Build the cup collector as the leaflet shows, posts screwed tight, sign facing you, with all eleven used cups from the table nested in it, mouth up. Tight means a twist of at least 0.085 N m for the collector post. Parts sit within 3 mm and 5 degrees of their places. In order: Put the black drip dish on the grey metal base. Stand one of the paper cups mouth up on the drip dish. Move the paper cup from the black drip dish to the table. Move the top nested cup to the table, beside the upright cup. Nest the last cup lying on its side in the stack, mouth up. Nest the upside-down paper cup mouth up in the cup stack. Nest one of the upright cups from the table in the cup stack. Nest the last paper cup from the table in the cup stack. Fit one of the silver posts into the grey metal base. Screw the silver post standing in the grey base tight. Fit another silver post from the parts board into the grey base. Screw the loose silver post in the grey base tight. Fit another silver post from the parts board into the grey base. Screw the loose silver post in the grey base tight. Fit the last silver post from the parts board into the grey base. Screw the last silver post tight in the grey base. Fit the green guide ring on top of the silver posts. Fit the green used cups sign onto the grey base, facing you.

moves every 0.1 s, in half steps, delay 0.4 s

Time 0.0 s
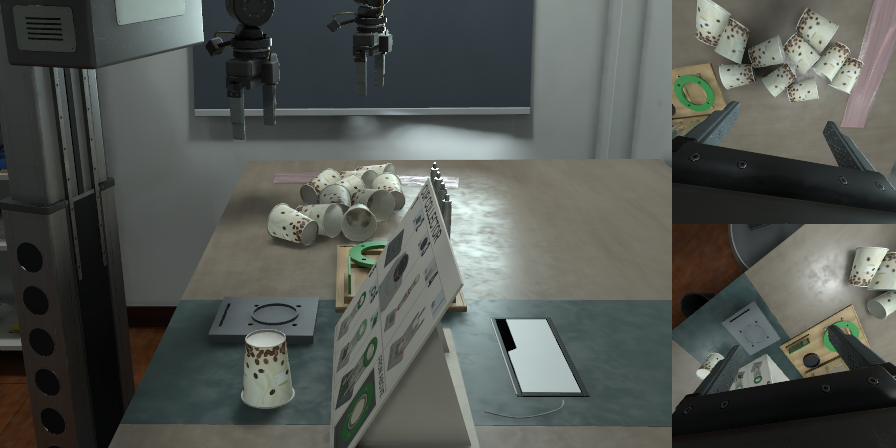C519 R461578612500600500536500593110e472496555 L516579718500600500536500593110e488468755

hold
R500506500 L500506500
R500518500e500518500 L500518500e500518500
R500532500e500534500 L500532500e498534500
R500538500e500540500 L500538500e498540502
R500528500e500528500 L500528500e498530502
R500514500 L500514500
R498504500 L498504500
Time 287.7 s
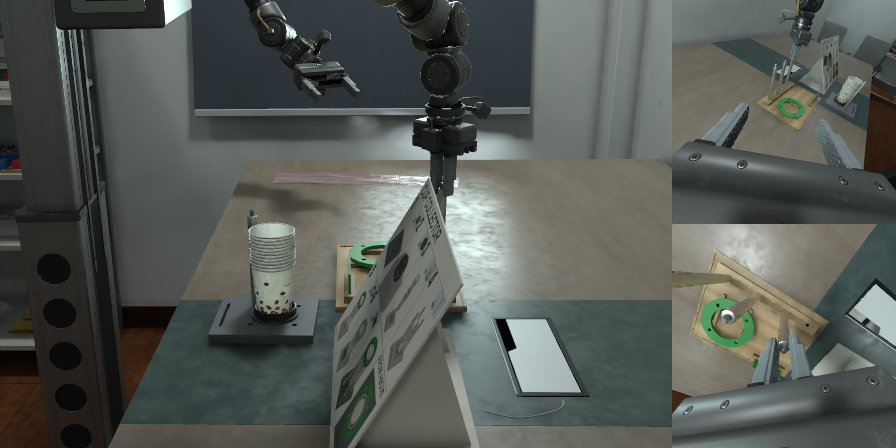C519 R544606612500600500569500428015e507502577 L498582718543531415411498454088e430507791

R500468500
R498480498
R500490498
R500496500
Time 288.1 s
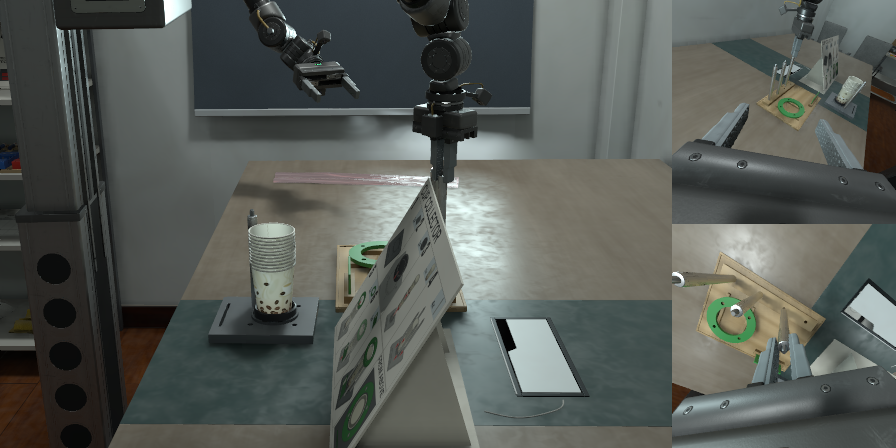C519 R544600612500600500569500427015e507498575 L498582718543531415411498454088e430507791

hold
hold
R491500492500496500500
R481500484500490500500
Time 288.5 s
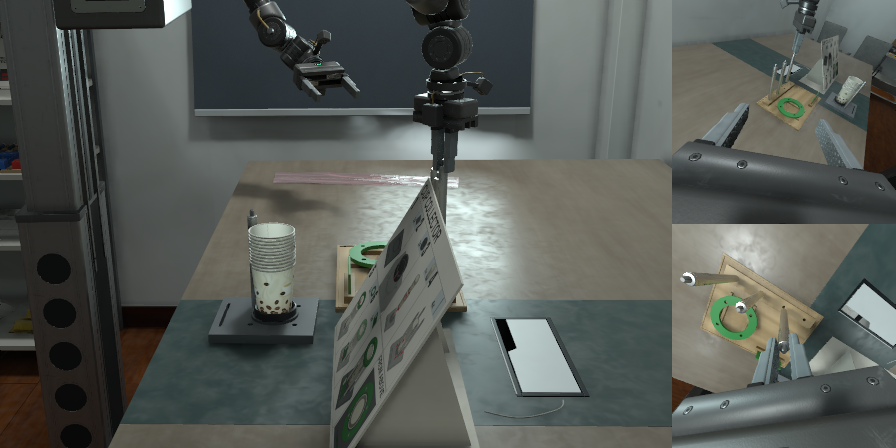C519 R544596612500600500569500427015e508494574 L498582718543531415411498454088e430507791

R464500466500484500500
R448498453500476500500
R435498438500468500500
R427498430500464500500
R421500427500464502500
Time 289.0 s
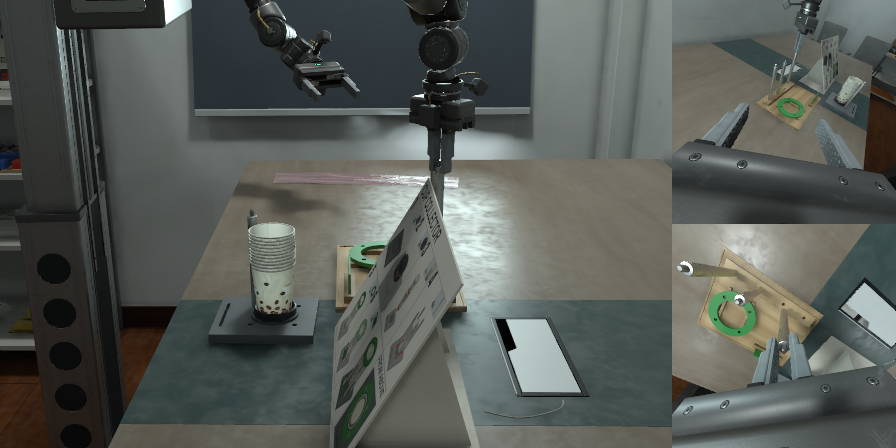C519 R542596610500600500572500431015e508494572 L498582719543531415411498454088e430507791

R421500429502464502500e481494412
R421500429500462502500e474506409
R421502429500462502500e469504410
R421500427500462502500e469494420
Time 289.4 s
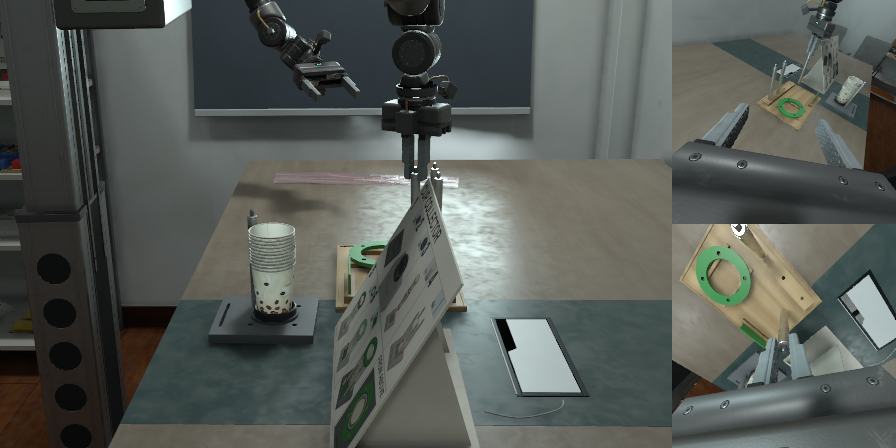C519 R529596597501600500586499448015e507490556 L498582718543531415411498454088e430507791

R421500427500462502500e463502419
R421500429500462500500e454514413
R421500429500462500500e448516414
R421500427500462500500e440520414
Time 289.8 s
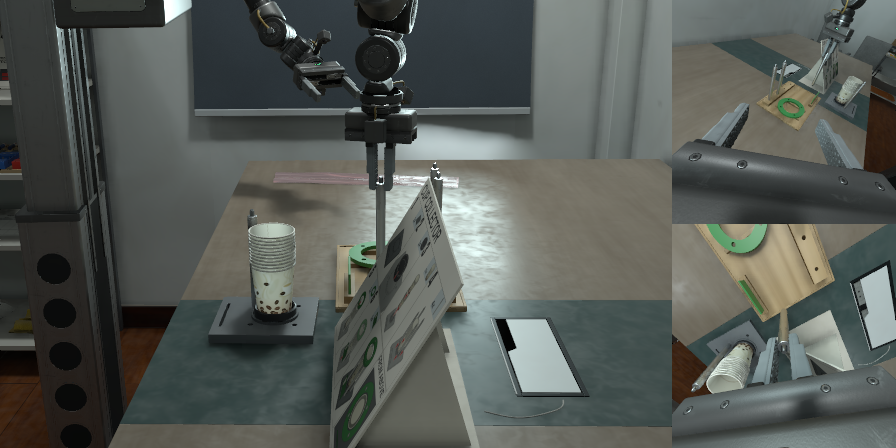C519 R511596581500600500597500476015e500489534 L498582718543531415411498454088e430507791

R421502429500462502500e437518418
R418504432500464502500e438512426
R416502440500464502500e431516427
R410504453500462500500e429526437
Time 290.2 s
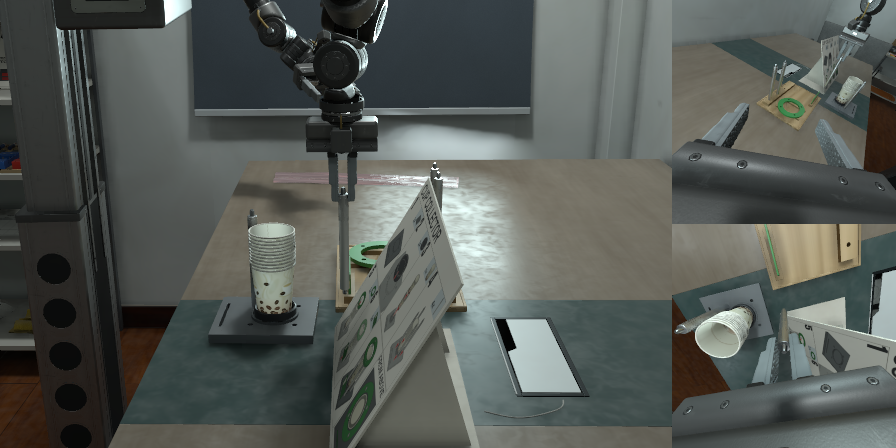C519 R495596566501600500600499503015e490492516 L498582718543531415411498454088e430507791

R408504469500462500500
R411506494500462500500
R421506519500464502500
R441506541500468502500
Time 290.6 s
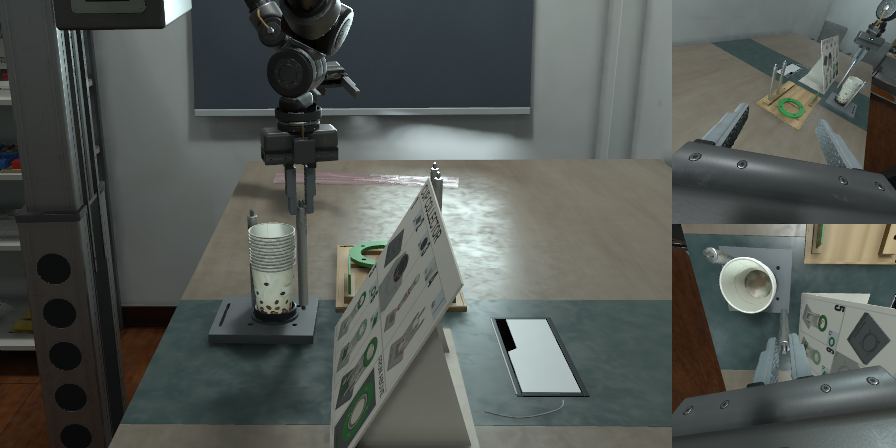C519 R480597555500600500597500525015e480495504 L498582718543531415411498454088e430507791

R463506552500472502500
R483504545500478500500
R496502532500486500500
R499500516
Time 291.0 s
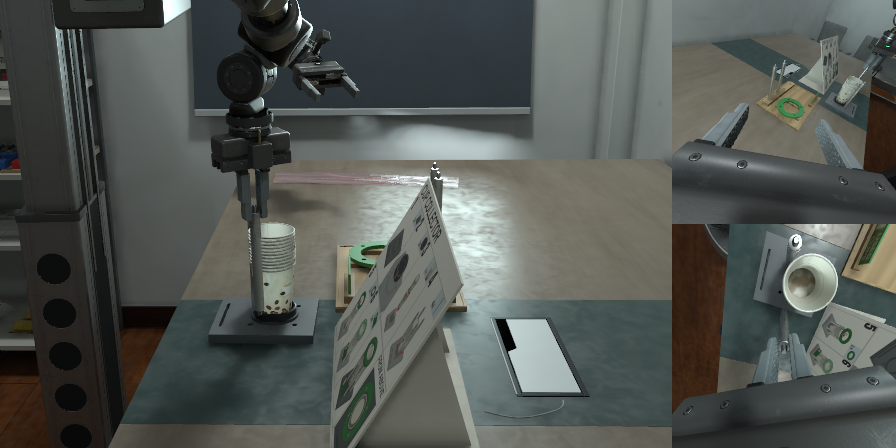C519 R462598556500600500586500552015e475502501 L498582718543531415411498454088e430507791

R499500506500498500500
hold
hold
hold
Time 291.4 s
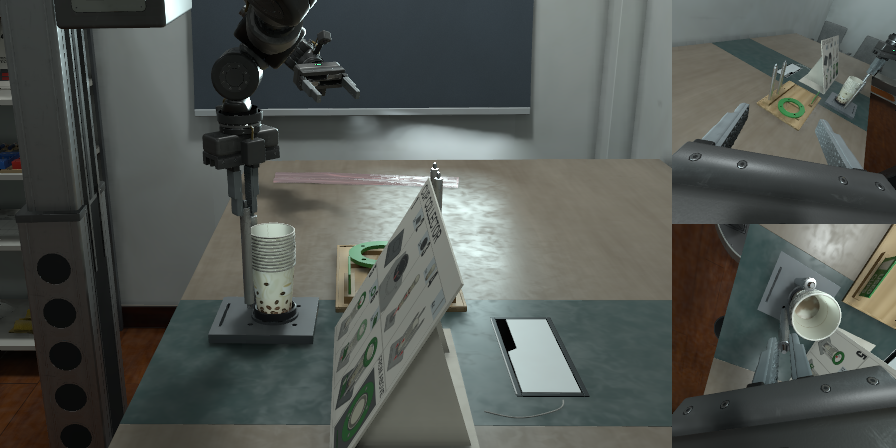C519 R460599563500600500579500561015e483506510 L498582719543531415411498454088e430507791

R500510498
R501520496
R501528496
R501528496
R500526498e493514496
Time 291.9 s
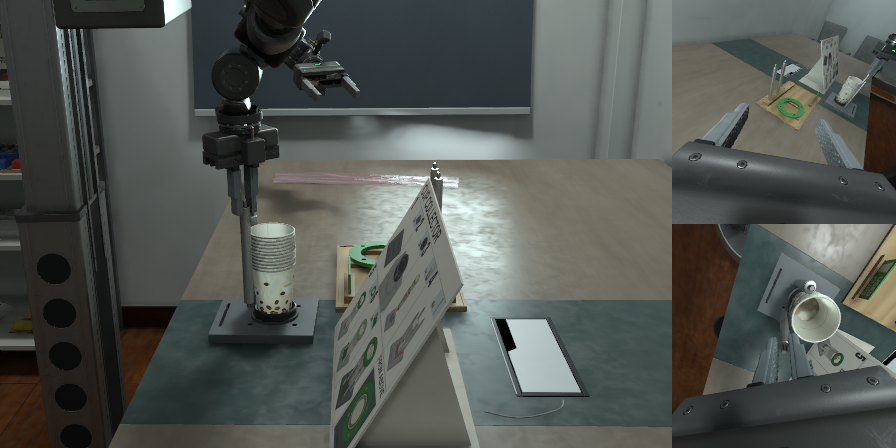C519 R460599563500600500579500561015e483506511 L498582718543531415411498454088e430507791

R500518500
R500512500
R500508500
R500504500
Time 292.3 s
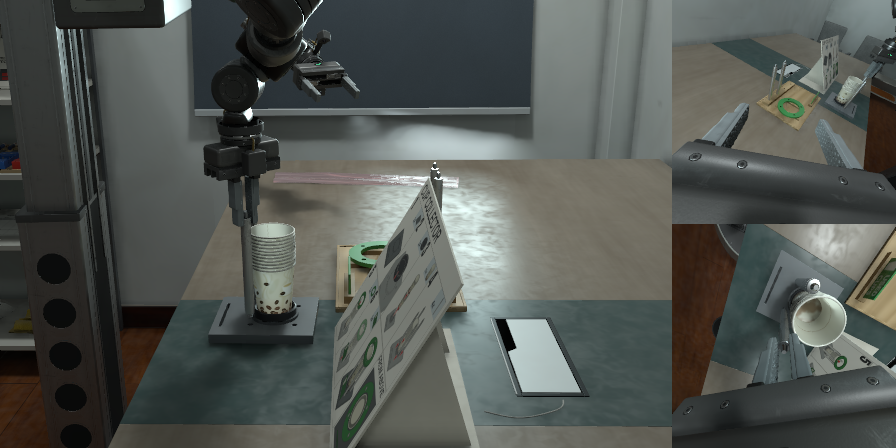C519 R460604562500600500579500561015e481510509 L498582718543531415411498454088e430507791

hold
hold
hold
R500502500
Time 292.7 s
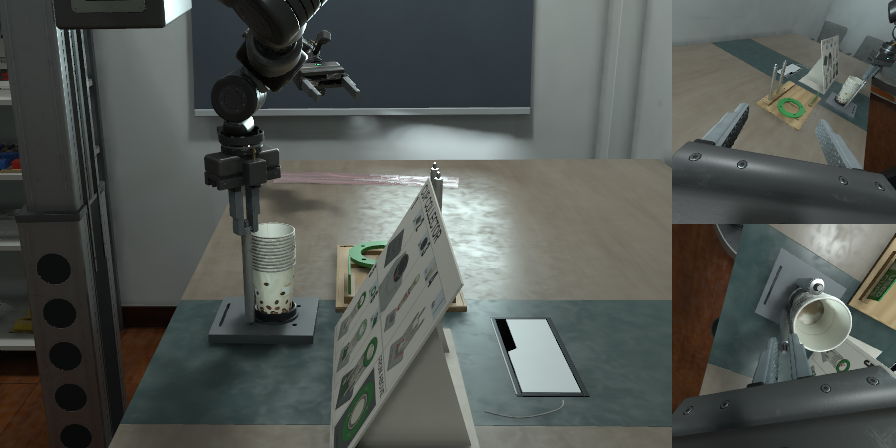C519 R460607562500600500579500561015e480511509 L498582718543531415411498454088e430507791

R498504500500506500500
R498504500500544500500
R500502500500588500500
R500502500500612500500e504500503
R500502500500616500500
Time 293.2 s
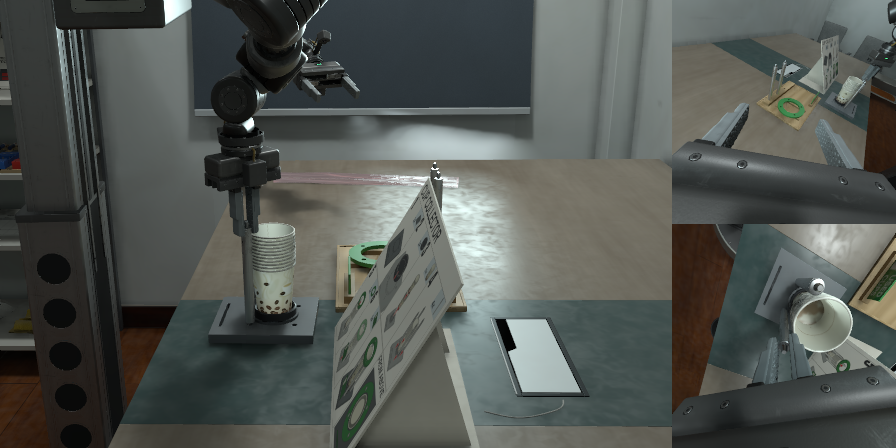C519 R460608562500600500579500561015e480511509 L498582718543531415411498454088e430507791

R500502500500616500500
R500502500500614500500
R498502500500616500500e502500502
R498502500500616500500
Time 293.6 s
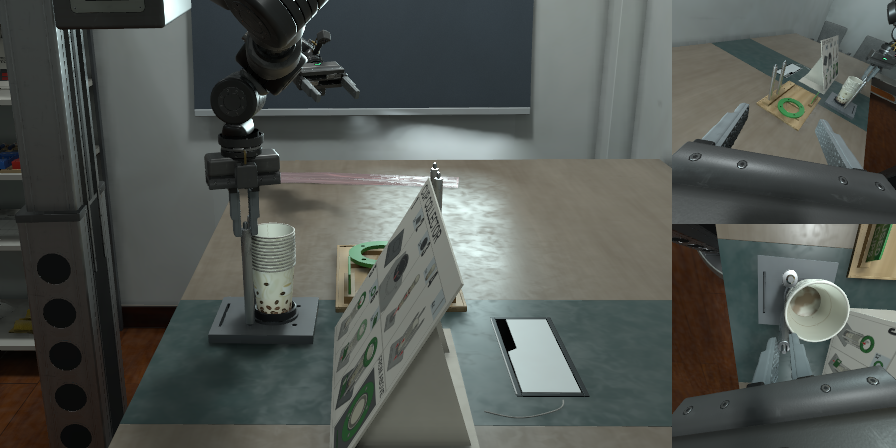C519 R460608563500600500599500516015e480512509 L498582718543531415411498454088e430507791

R498502500500616500500e504498503
R498502500500616500500e495506497
R498502500500616500500
R498502500500616500500
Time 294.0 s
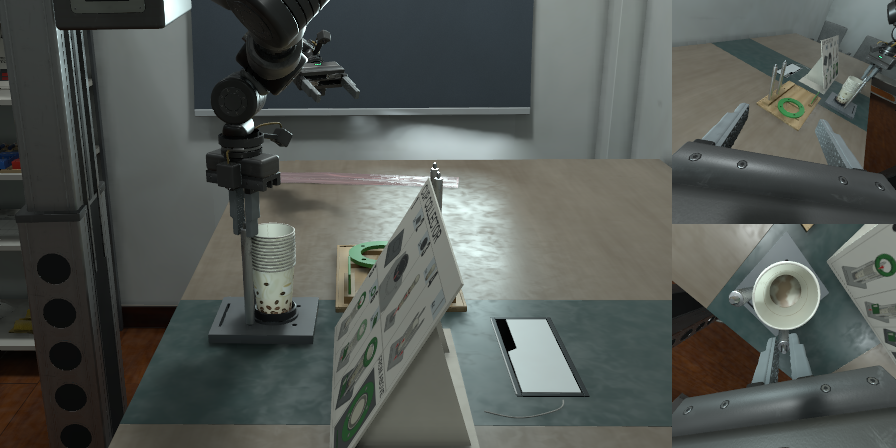C519 R460608563500600500580500440015e480512509 L498582718543531415411498454088e430507791

R498502500500616500500
R498502500500616500500
R498502502500616500500
R498502502500616500500
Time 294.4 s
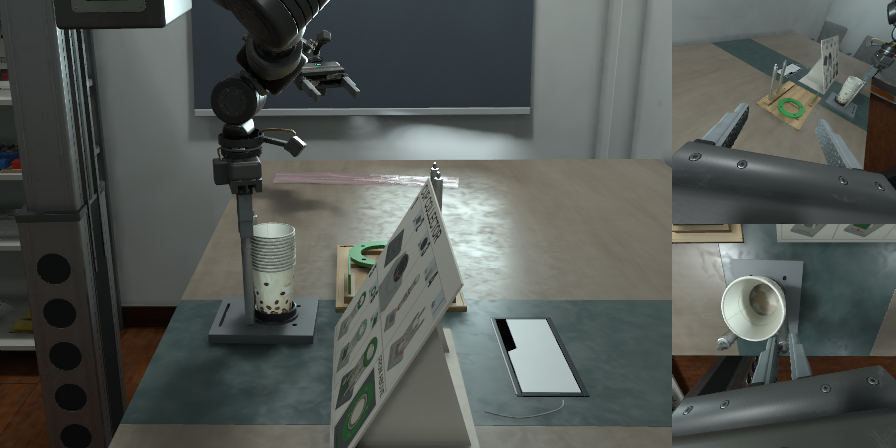C519 R460608562500600500501500400015e479512509 L498582718543531415411498454088e430507791

R498502502500616500500
R498502502502616500500e498500502
R498502502502616500500
R500502502500616500500
